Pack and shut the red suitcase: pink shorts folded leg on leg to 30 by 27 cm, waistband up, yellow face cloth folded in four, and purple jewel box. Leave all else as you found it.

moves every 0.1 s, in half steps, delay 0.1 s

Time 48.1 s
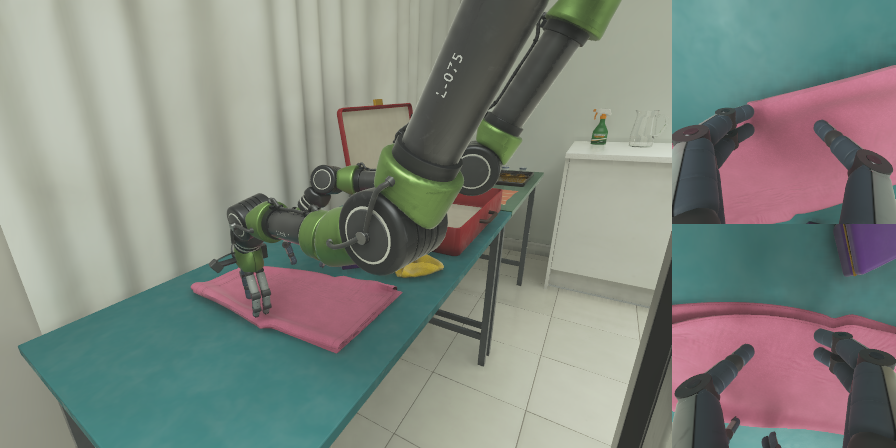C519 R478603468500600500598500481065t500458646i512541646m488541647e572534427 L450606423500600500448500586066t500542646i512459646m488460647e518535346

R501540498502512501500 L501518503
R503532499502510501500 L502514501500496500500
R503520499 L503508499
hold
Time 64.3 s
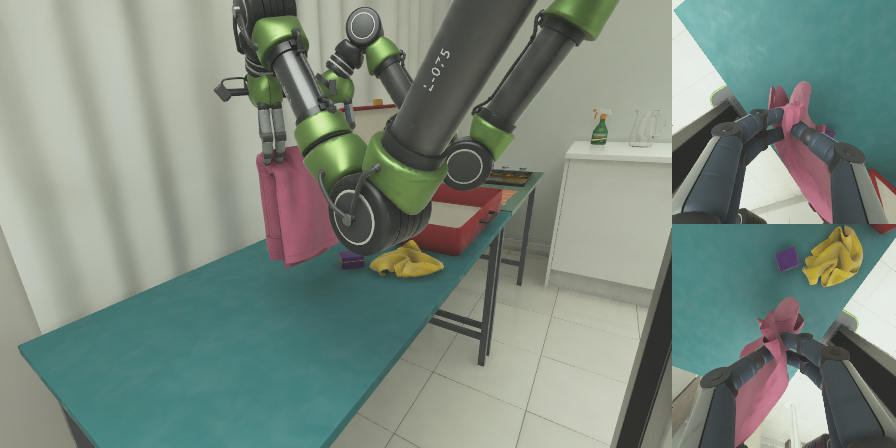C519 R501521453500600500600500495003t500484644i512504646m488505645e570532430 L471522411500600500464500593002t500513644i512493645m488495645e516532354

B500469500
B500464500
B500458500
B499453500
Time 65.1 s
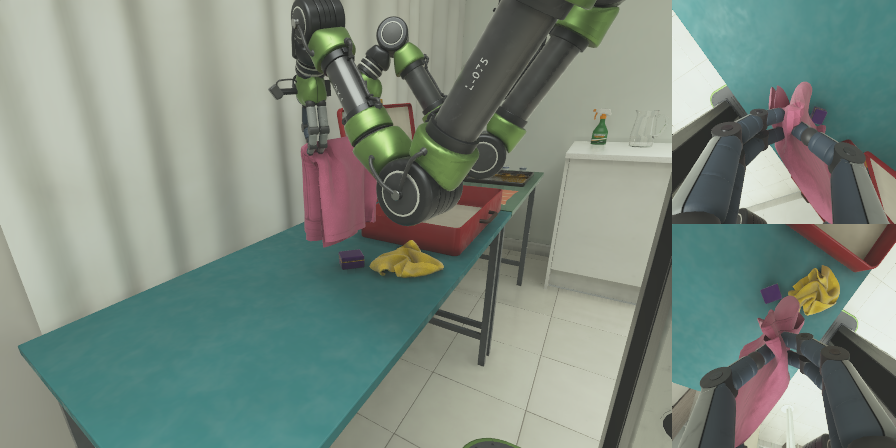C519 R521521480500600500600500495003t500484644i512504646m488505645e589532456 L491522438500600500464500593002t500513644i512493645m488495645e535532381

B499434500
B500431500
B499429500
B500427499
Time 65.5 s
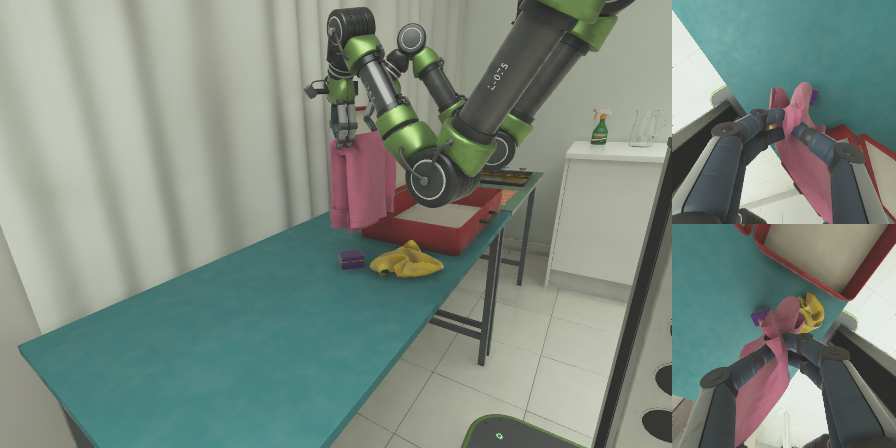C519 R536521502500600500600500495003t500484644i512504646m488505645e604532478 L507522460500600500464500593002t500513644i512493645m488495645e551532403

B499426499
B500425500
B500425500
B500425500
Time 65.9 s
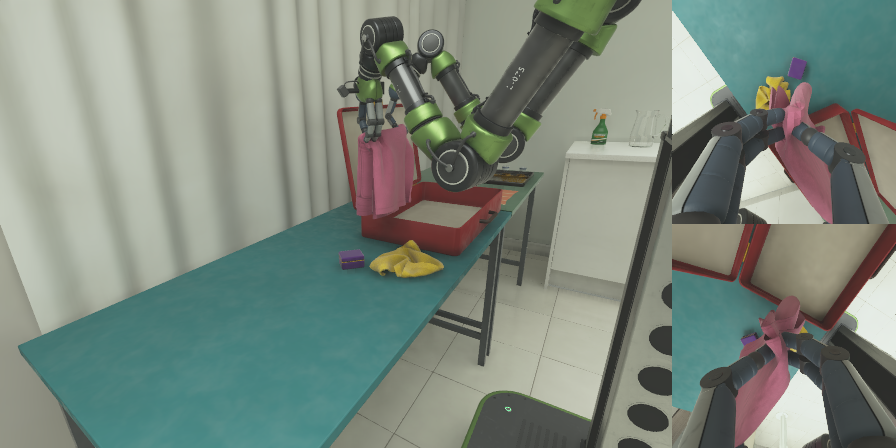C519 R555521527500600500600500495003t500484644i512504646m488505645e622532503 L525522485500600500464500593002t500513644i512493645m488495645e569532428

B499425500
B499426500
B500427500
B500430500
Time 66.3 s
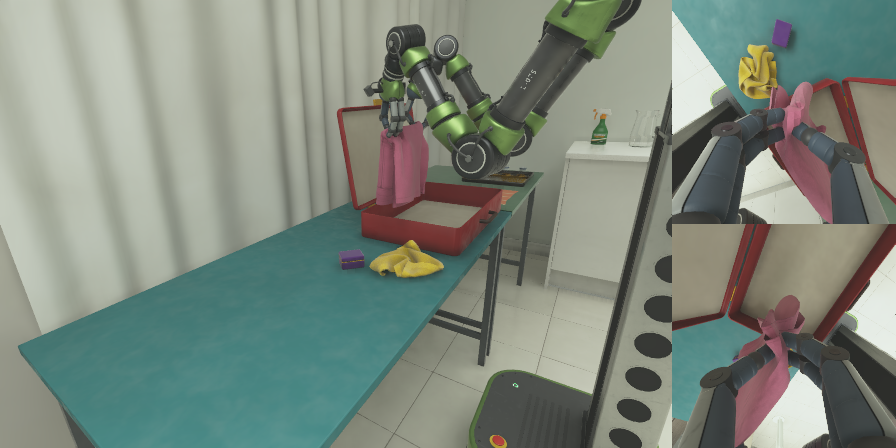C519 R573521552500600500600500495003t500484644i512504646m488505645e640532528 L543522510500600500464500593002t500513644i512493645m488495645e587532453

B500432500
B499435500
B500438500
B500441500
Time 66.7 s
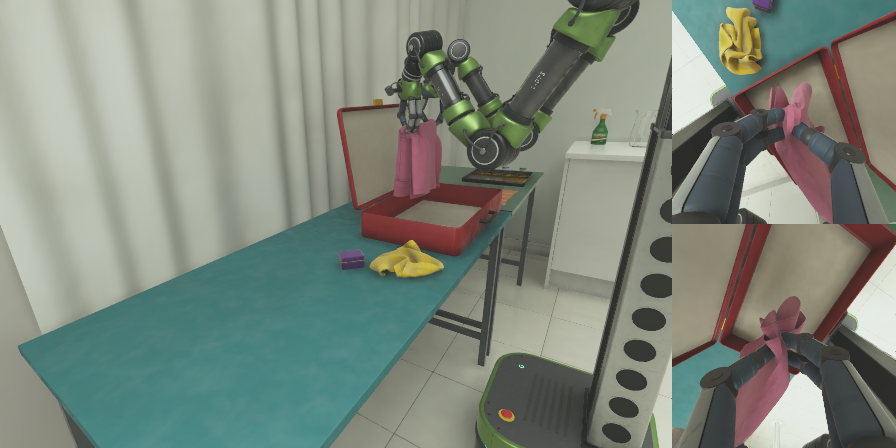C519 R589522575500600500600500495003t500484644i512504646m488505645e657532551 L559522533500600500464500593002t500513644i512493645m488495645e603532476

B500445500
B499450500
B499455500
B500459500
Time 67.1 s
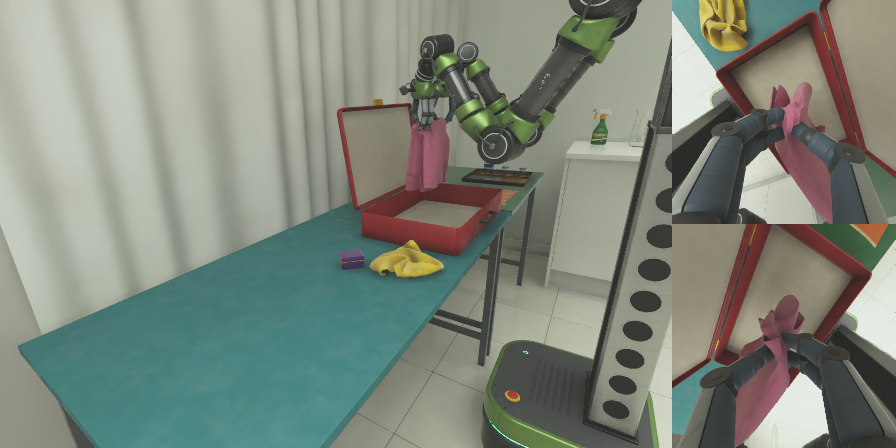C519 R603521594500600500600500495003t500484644i512504646m488505645e670532569 L573522552500600500464500593002t500513644i512493645m488495645e617532494

B500464500
B500470500
B500476500
B500481500
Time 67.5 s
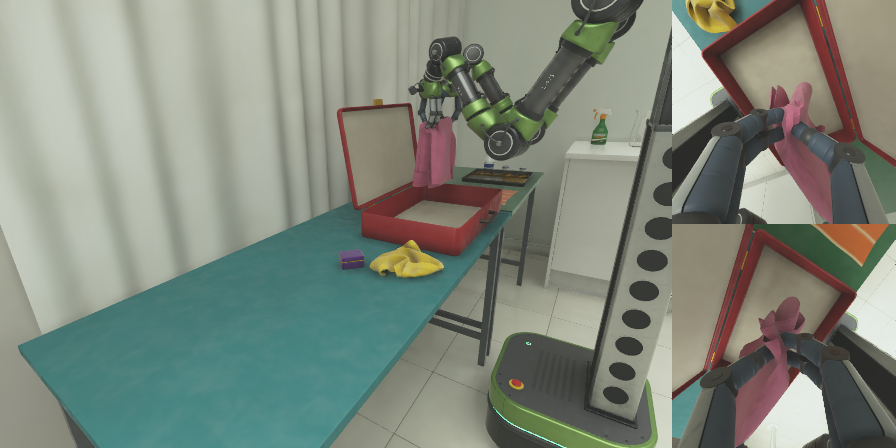C519 R612521606500600500600500495003t500484644i512504646m488505645e679532582 L582522564500600500464500593002t500513644i512493645m488495645e626532506

L499498494 B500487500
B500493500
hold
hold
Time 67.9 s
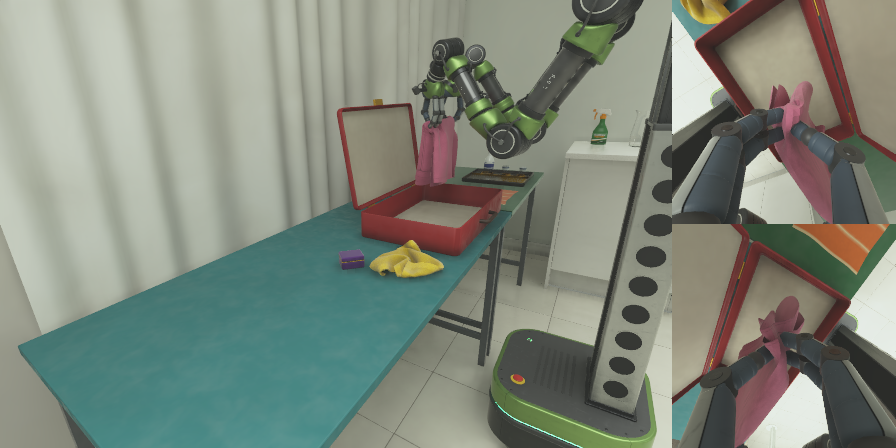C519 R615521611500600500600500495003t500484644i512504646m488505645e683532586 L585522569500600500464500593002t500513644i512493645m488495645e629532511

hold
hold
hold
hold
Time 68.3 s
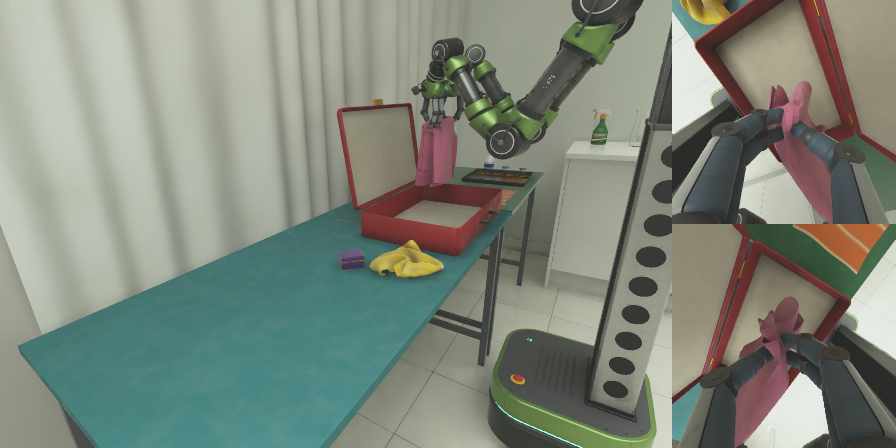C519 R615521611500600500600500495003t500484644i512504646m488505645e683532586 L585522569500600500464500593002t500513644i512493645m488495645e629532511

R503498499
hold
hold
hold
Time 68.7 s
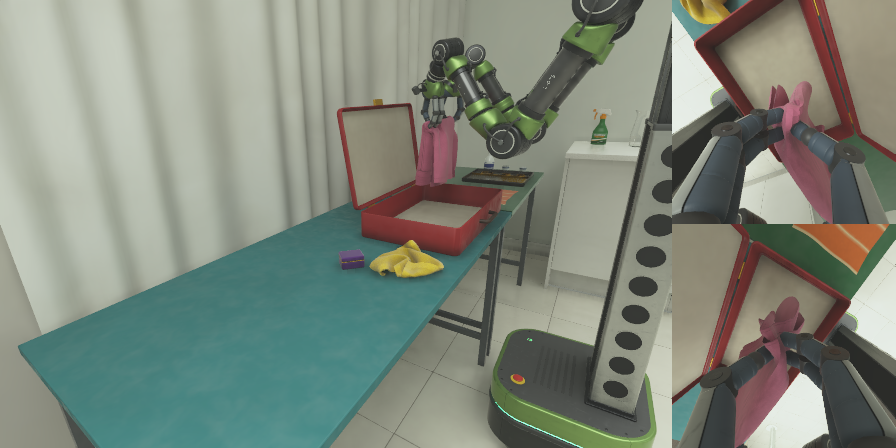C519 R615521611500600500600500495003t500484644i512504646m488505645e683532586 L585522569500600500464500593002t500513644i512493645m488495645e629532511

hold
hold
hold
hold
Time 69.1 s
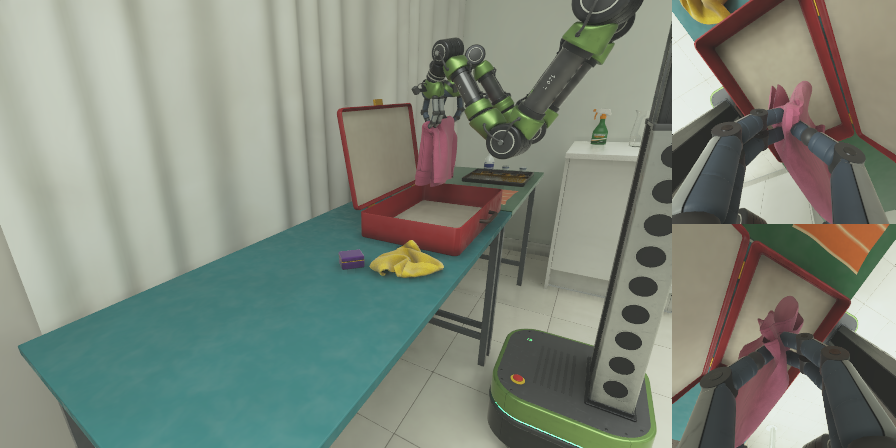C519 R615521611500600500600500495003t500484644i512504646m488505645e683532586 L585522569500600500464500593002t500513644i512493645m488495645e629532511

hold
hold
hold
hold
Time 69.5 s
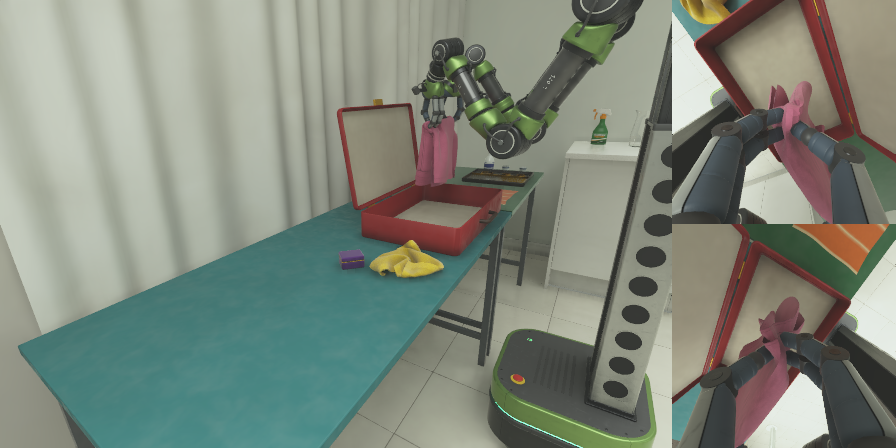C519 R615521611500600500600500495003t500484644i512504646m488505645e683532586 L585522569500600500464500593002t500513644i512493645m488495645e629532511

hold
hold
hold
hold
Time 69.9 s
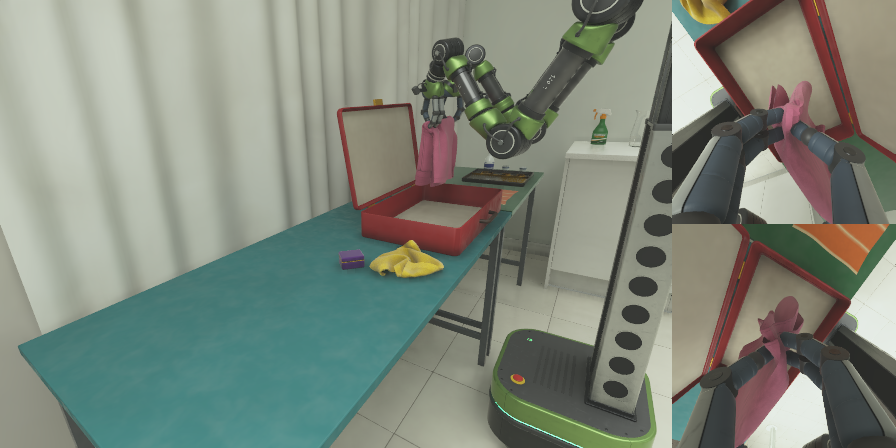C519 R615521611500600500600500495003t500484644i512504646m488505645e683532586 L585522569500600500464500593002t500513644i512493645m488495645e629532511

hold
hold
hold
hold
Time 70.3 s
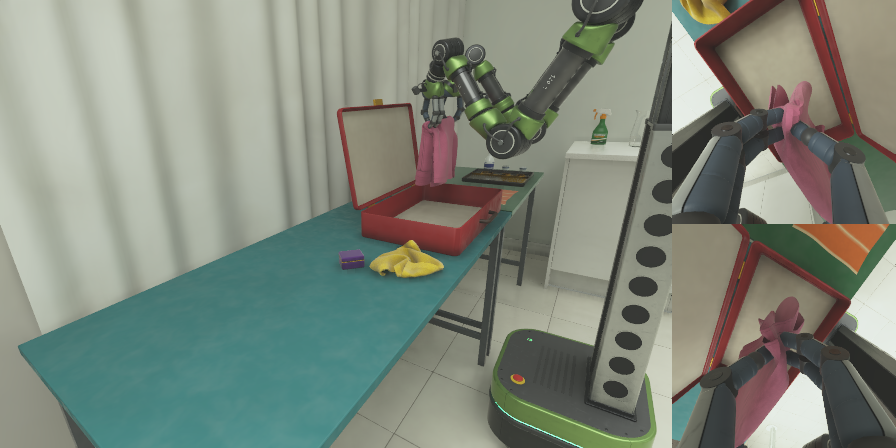C519 R615521611500600500600500495003t500484644i512504646m488505645e683532586 L585522569500600500464500593002t500513644i512493645m488495645e629532511

hold
hold
hold
hold
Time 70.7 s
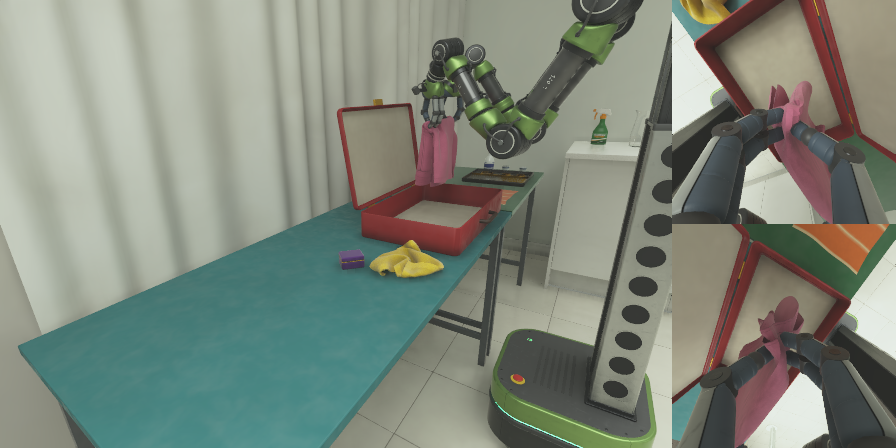C519 R615521611500600500600500495003t500484644i512504646m488505645e683532586 L585522569500600500464500593002t500513644i512493645m488495645e629532511

hold
hold
hold
hold
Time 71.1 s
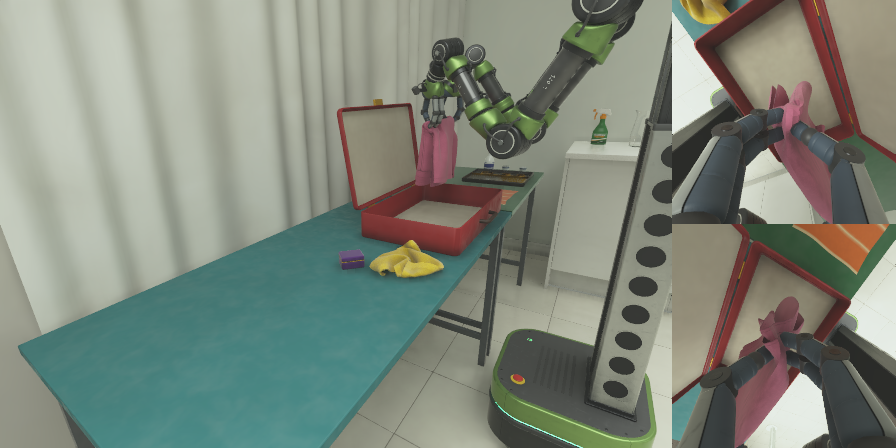C519 R615521611500600500600500495003t500484644i512504646m488505645e683532586 L585522569500600500464500593002t500513644i512493645m488495645e629532511

hold
R501504503502502501500 L501506503502498501500
R497512508 L497512508
R496522514502504504500 L494522513502496504500
R493530519503504507500 L491528518503496507500
R491536522505506508500 L491536522505494508500
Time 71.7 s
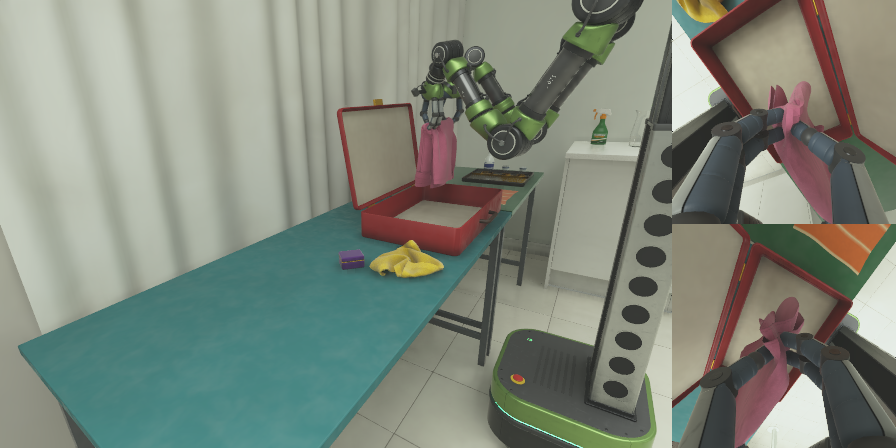C519 R614523612499600501600501494003t500484644i512504646m488505645e684533586 L584523570500600501463499593002t500513644i512493645m488495645e630532511

R491540525505506508500 L489540526506494509500
R490546527505508508500 L489546526506492509500
R489550526505508510500 L488550528508492510500
R489558526507508511500 L489558526508492510500
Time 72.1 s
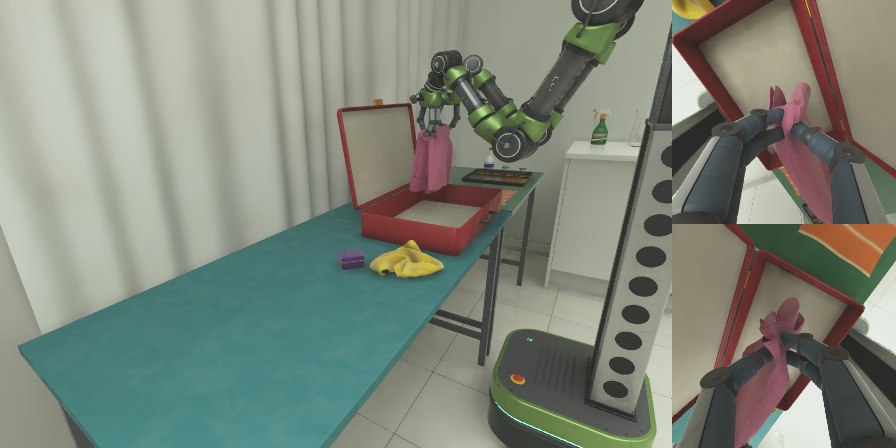C519 R612530616495600503599505490003t500484644i512504646m488505645e688535585 L582530574495600503460495591002t500513644i512493645m488495645e633534509

R489562526507508511500 L489562526508492510500
R489564526507508511500 L487564525508492510500
R487564525507508511500 L487562525510492511500
R482556529507506511500m500477487 L481556526510494511500
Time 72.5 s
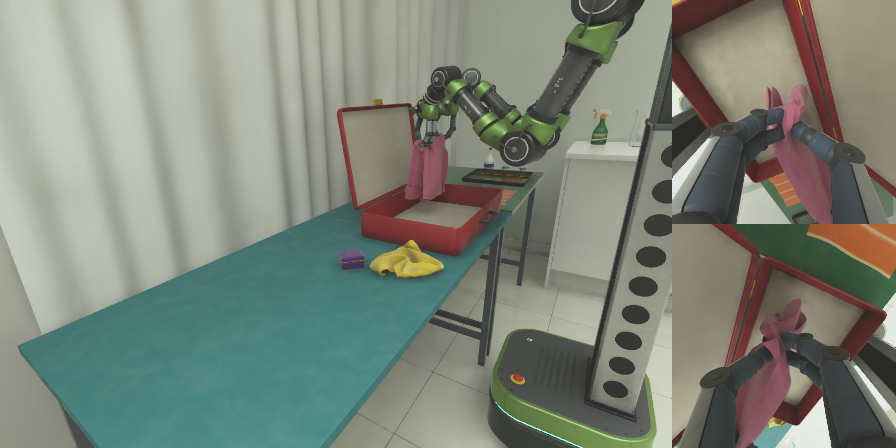C519 R610540621490599507598511486003t500484644i512503646m488505645e695538582 L580540579490599507456490589002t500513644i512493645m488495645e638537505

R477548530507506511500 L476548527508494510500
R470540533506504509500 L469540530506496509500
R466534533506504509500 L466536533506496509500
R463528533505502508500 L462530535
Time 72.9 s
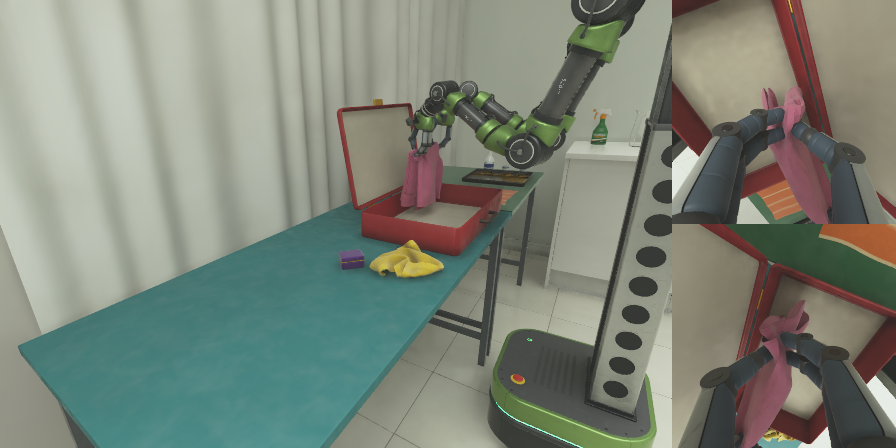C519 R606549626485598511597517483003t500484644i512503646m488505645e698539581 L576549584485598511454483587001t500513644i512493645m488495645e640538503

R463524533505502508500 L462524535506498506500
R463518533505502508500 L461516532506498506500
R465512530 L465512530506496506500
R470508526504502505500 L469508523
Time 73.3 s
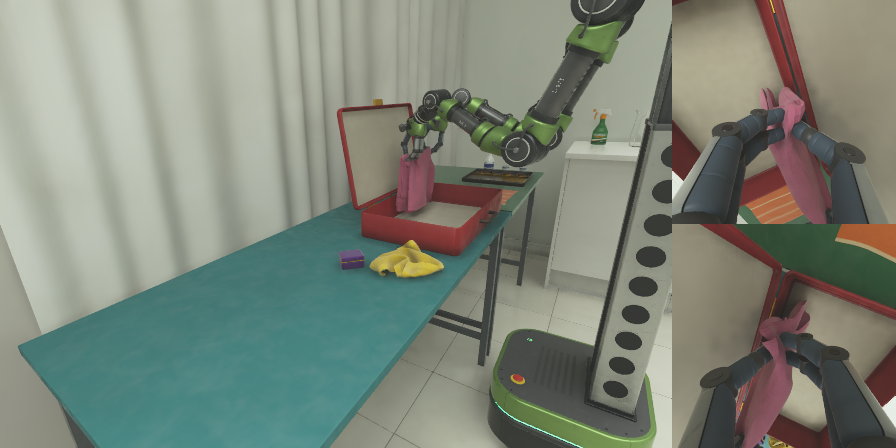C519 R599554632481597513596521482003t500484644i512503646m488505645e696538583 L569554590482597513453480586001t500513644i512493645m488495645e638537505

R476504520502502504500 L474504519504498505500
R484500514502502504500 L484500511
hold
hold
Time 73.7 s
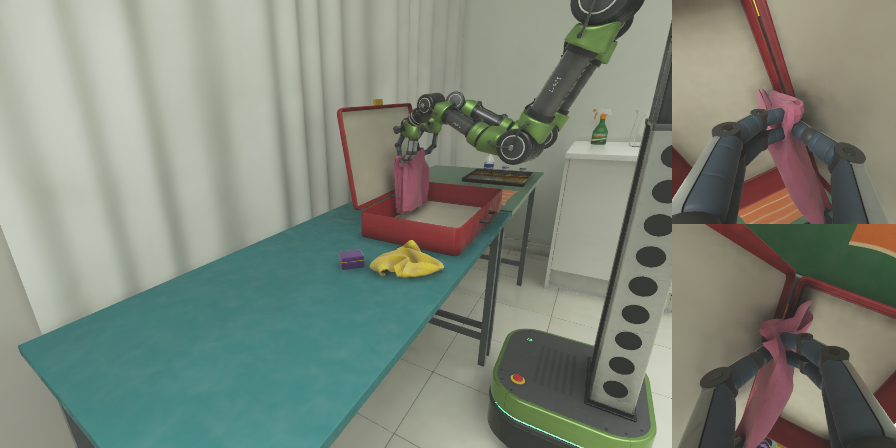C519 R594555636480597515595523481003t500484644i512503646m488505645e693537585 L564555594479597515453477585001t500513644i512493645m488495645e636535508

hold
L501498498
hold
hold
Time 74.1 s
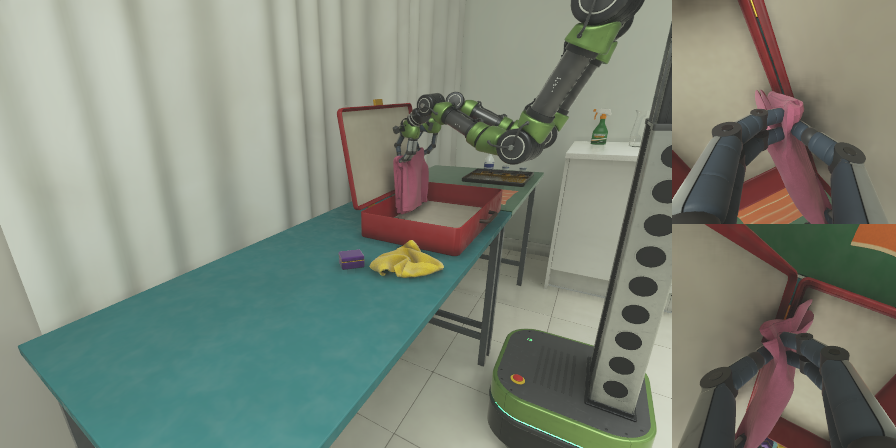C519 R594555636479597515595524481003t500484644i512503646m488505645e693537585 L564555594479597515453476585001t500513644i512493645m488495644e636535508

hold
hold
hold
hold
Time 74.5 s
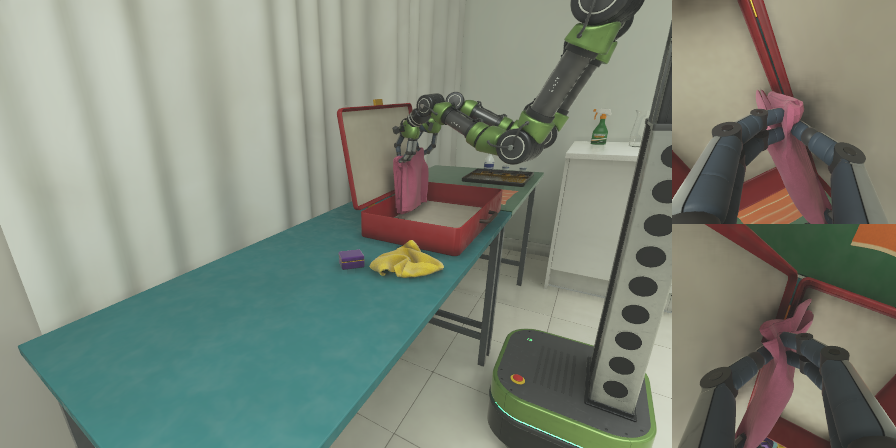C519 R594555636479597515595524481003t500484644i512503646m488505645e693537585 L564555594479597515453476585001t500513644i512493645m488495644e636535508

hold
hold
hold
hold
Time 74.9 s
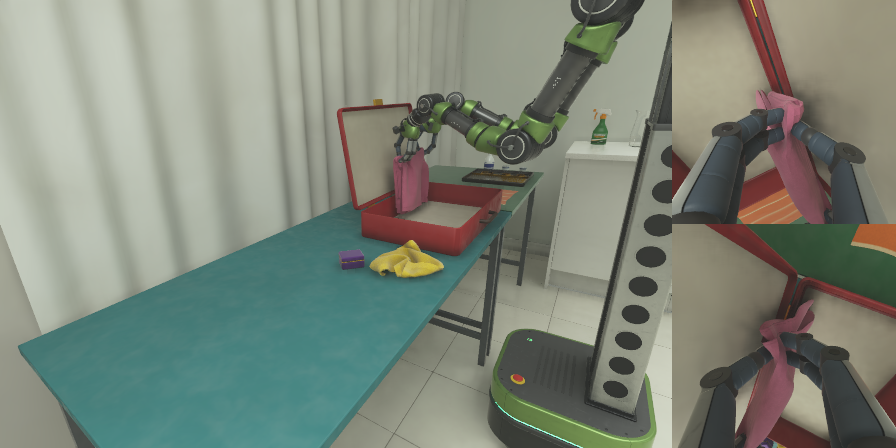C519 R594555636479597515595524481003t500484644i512503646m488505645e693537585 L564555594479597515453476585001t500513644i512493645m488495644e636535508

hold
hold
hold
hold
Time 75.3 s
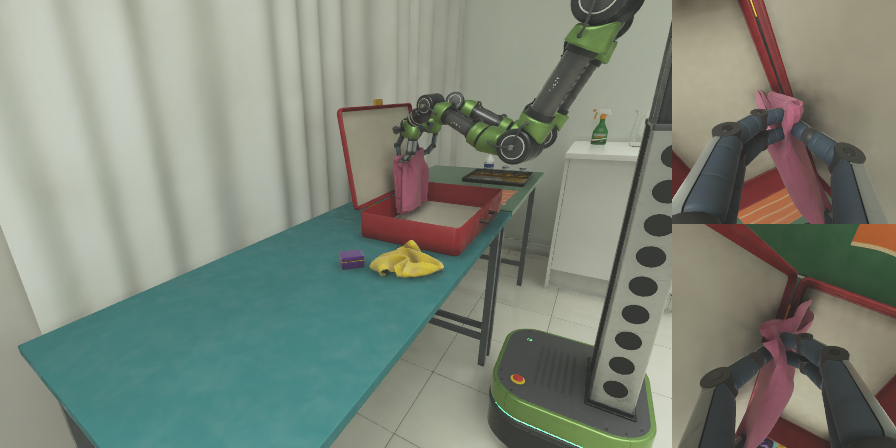C519 R594555636479597515595524481003t500484644i512503646m488505645e693537585 L564555594479597515453476585001t500513644i512493645m488495644e636535508

hold
R504504490 L504504490
R504512482 L505510480
R508518472 L508518472
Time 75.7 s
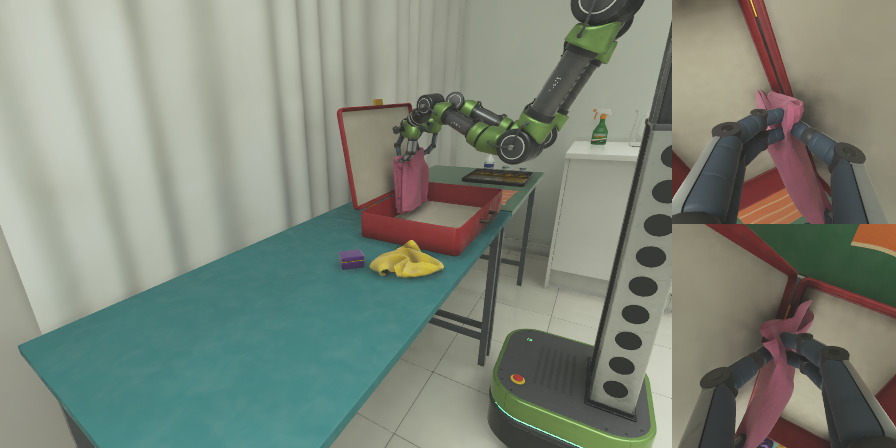C519 R594555636479597515595524481003t500484644i512503646m488505645e693537585 L564555594479597515453476585001t500513644i512493645m488495644e636535508

R511520467 L509520466
R512522465 L512522465
R515524465 L513524464
R517524461 L517526461
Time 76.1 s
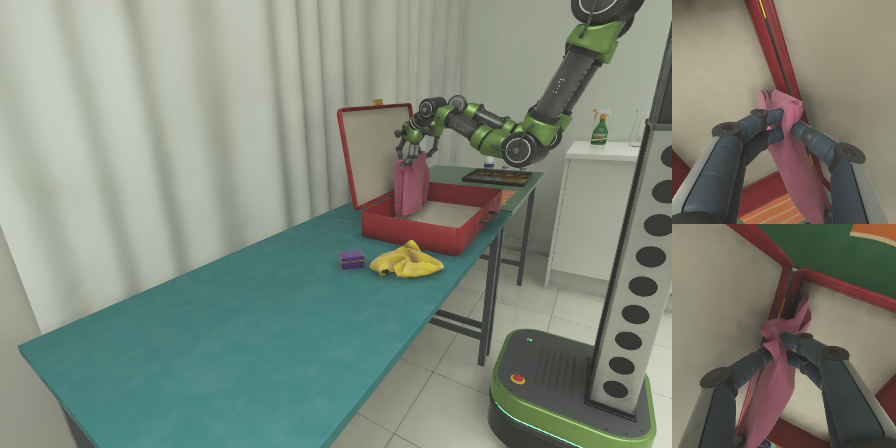C519 R595559631479597515595524481003t500484644i512503646m488505645e696538582 L565559590479597515453476585001t500513644i512493645m488495644e638537503

R521524459 L519524458
R524524458 L522524457
R526524458 L525524456
R528526459 L525526459
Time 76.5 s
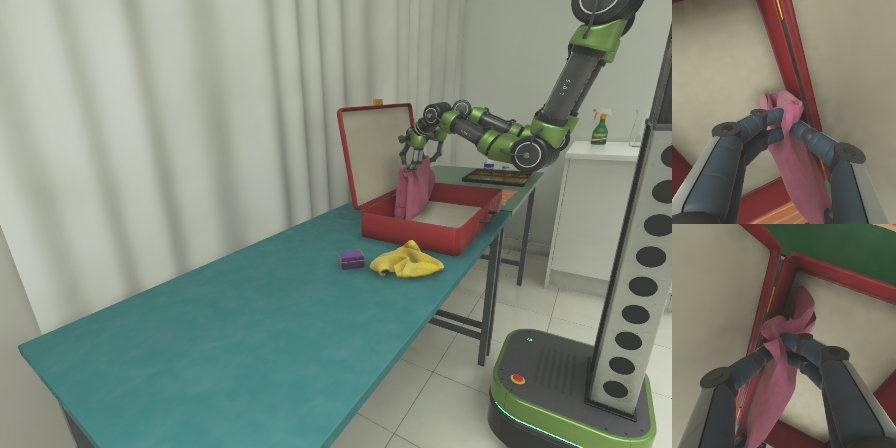C519 R598563625479597515595524481003t500484644i512503646m488505645e701540578 L568563583479596515453476585001t500513644i512493645m488495644e643540498

R529530461 L529528461
R530530467 L529530464
R529532469 L530532467
R531532470500498500500 L529532469
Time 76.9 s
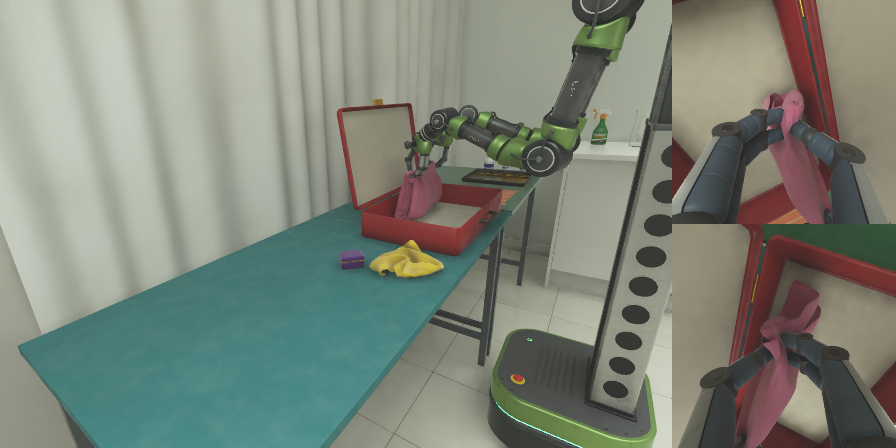C519 R602568619479597515595524481003t500484644i512503646m488505645e708542574 L572568577479597515453476585001t500513644i512493645m488495644e648542491

R530534471 L530534471500502500500
R529534473 L527534472
R526532474 L526532474
R525532475 L523530474
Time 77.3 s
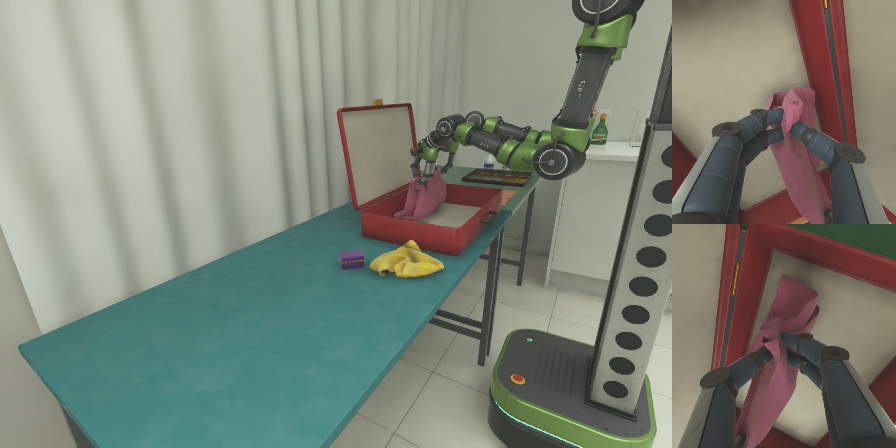C519 R608574614479597515595524482003t500484644i512503646m488505645e715543571 L577574572479597515453476585001t500513644i512493645m488495645e654543484

R524530477 L522530476
R522528480 L520528479
R518524483500498500500 L519526481
R512516489 L513516487
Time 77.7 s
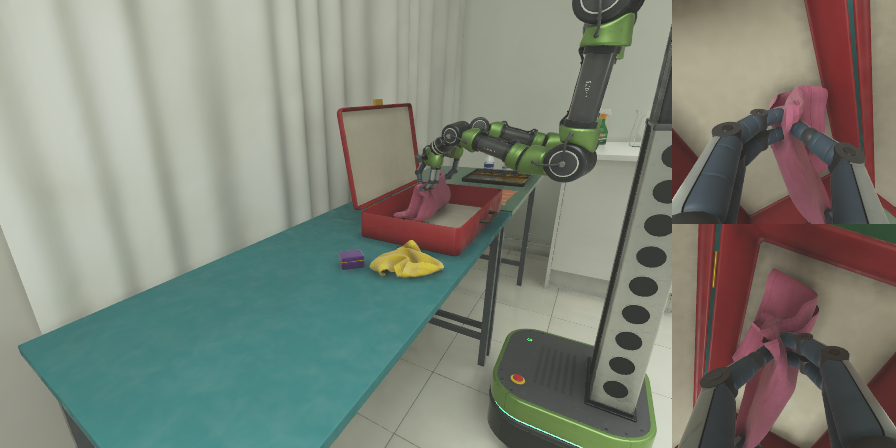C519 R611579610479597515595524482003t500484644i512503646m488505645e719544569 L580579569479597515454476585001t500513644i512493645m488495644e657544481

R507508493
hold
hold
hold
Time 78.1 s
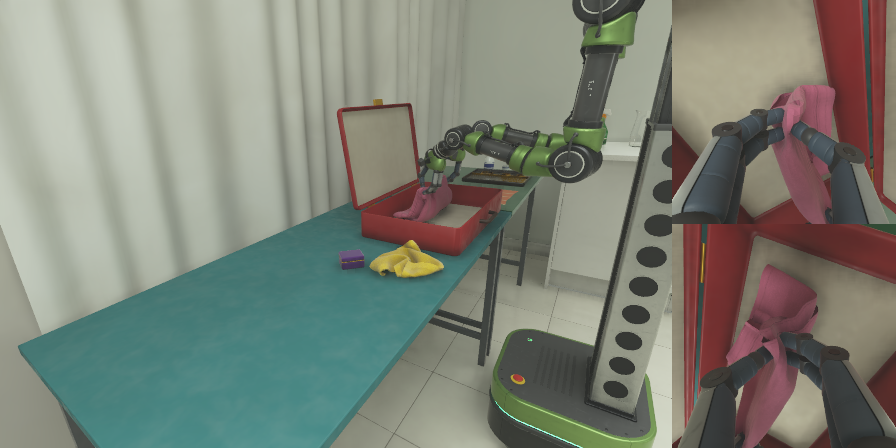C519 R612581609479597515596523483003t500484644i512503646m488505645e721544568 L582581567479597515454476585001t500513644i512493645m488495645e658544479

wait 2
R508502495 L506502494500502500500
R511508493 L510508492
R517514487 L516514486
R519518484 L519518484
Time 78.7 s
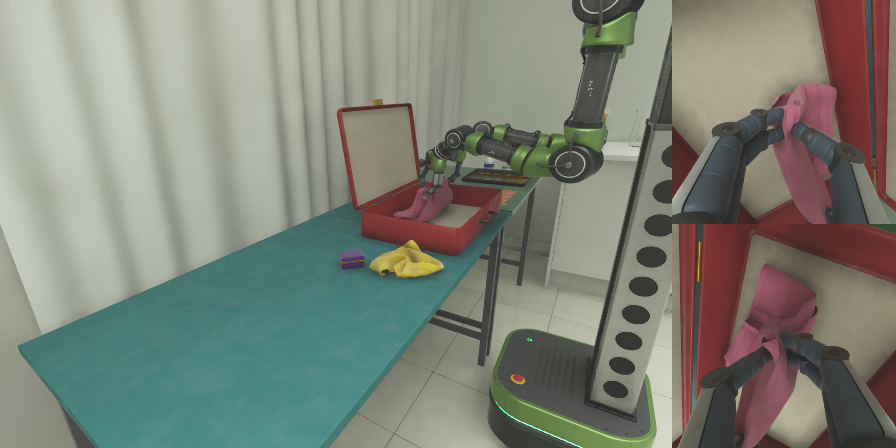C519 R613582608479597515596523483003t500484644i512503646m488505645e722544568 L583582567479597515454476586001t500513644i512493645m488495645e659544479

R523520482 L523522482
R526524481502498501500 L527524479
R527526479 L528526477500502500500
R530528479 L529528476
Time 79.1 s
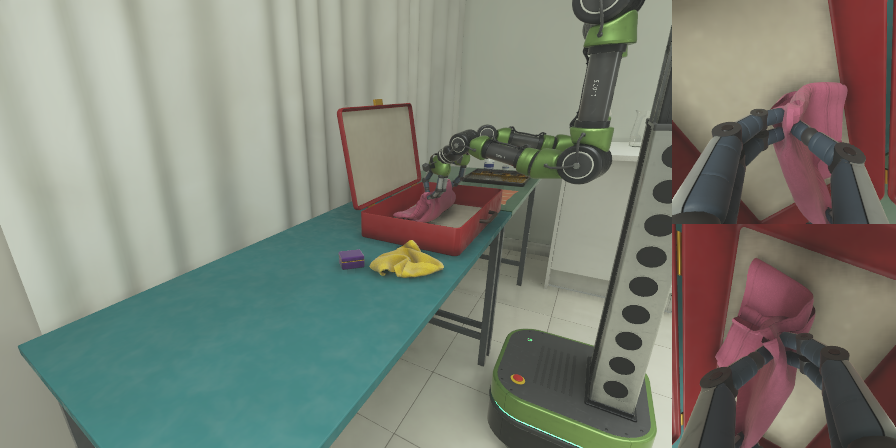C519 R616586606479597515596524483003t500484644i512503646m488505645e726544567 L586586564479597515454476586001t500513644i512493645m488495645e662544475

R531530477 L531530477
R532532475500498500500 L532532475497502501500
R535534474 L532532475
R535534474501498498500 L533532473498502499500
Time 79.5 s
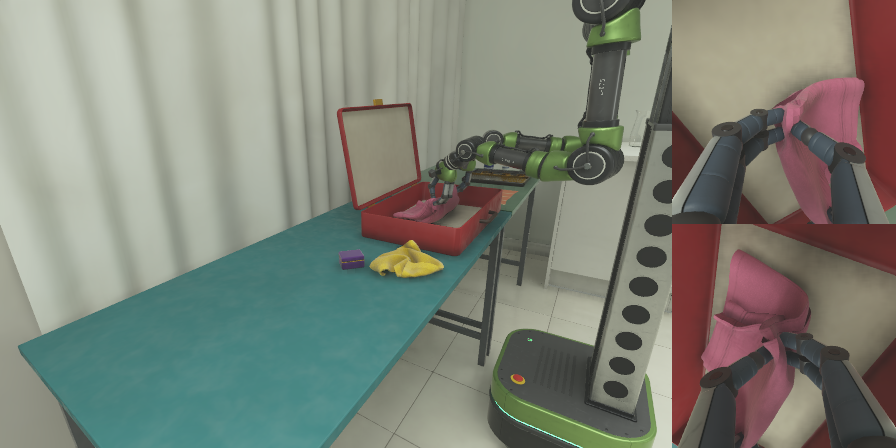C519 R621591602479596515596524484003t500484644i512503646m488505645e732543565 L591591560479597515455477587001t500513644i512493645m488495645e666543471

R535532474501498498500 L533532473498504499500
R535532474499496497500 L536532473
R534532476 L534532476498504499500
R533532478498496499500 L532532475498504499500
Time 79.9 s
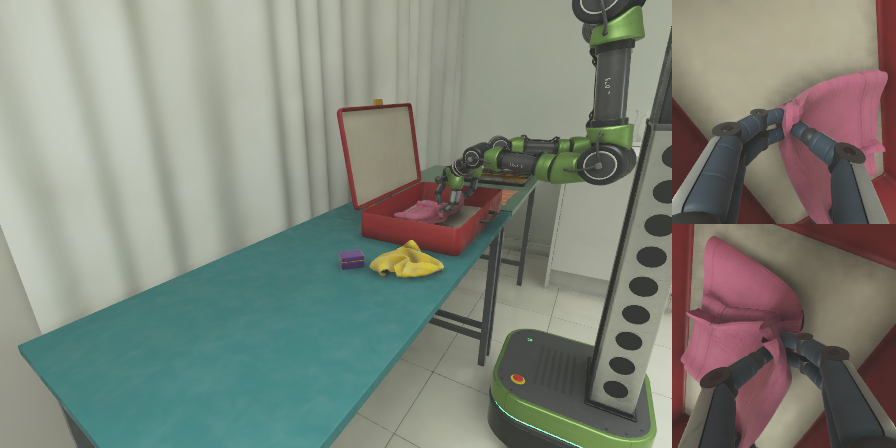C519 R627596598480597515596523486003t500484644i512503646m488505645e737543563 L597596556480597514457478588001t500513644i512493645m488495645e669543466

R529532480 L527532479
R523530482499498497500 L523532482498502499500
R520530487498498496500 L518530486497502498500
R516528489498498496500 L517528487498500496500
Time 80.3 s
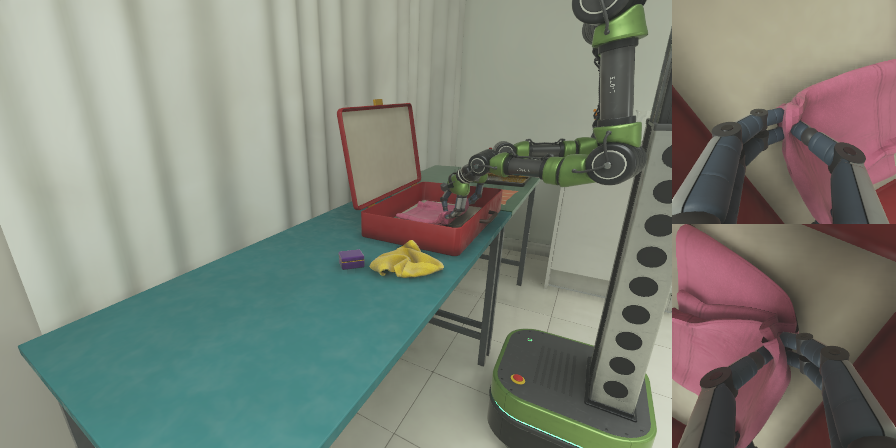C519 R631602595480597514597521487003t500484644i512503646m488505645e742542563 L601602553481597514458479588001t500513644i512493645m488495645e672542462

R512526491498498496500 L514526490498500496500
R510522492498500496500 L511522490498500496500
L507514493
R505506496
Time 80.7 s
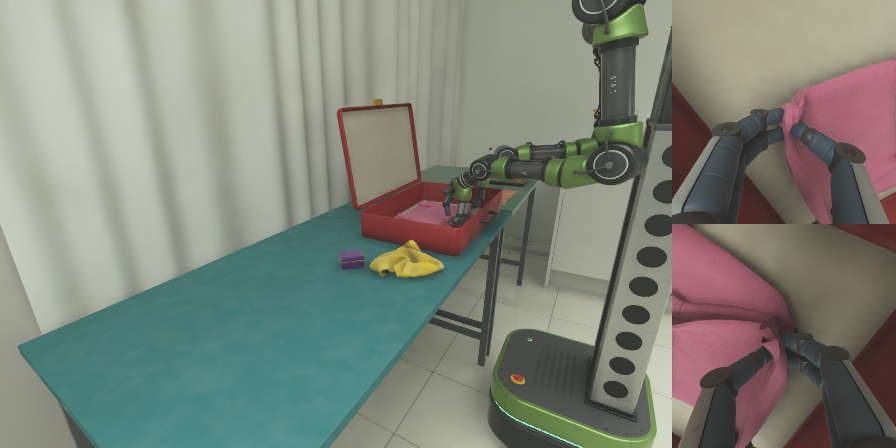C519 R633606593483598513597519487003t500484644i512503646m488505645e742542562 L603606552483598512458481589001t500513644i512493645m488495645e672542462

hold
R503500499
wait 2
R500500500498498499500t500529484i500477487m500480489 L501500498498500499500t500474485i500519490m500518490
R500498500498498496500t500515493i500494495m500495496 L501500498498502496500t500488494i500506496m500504497
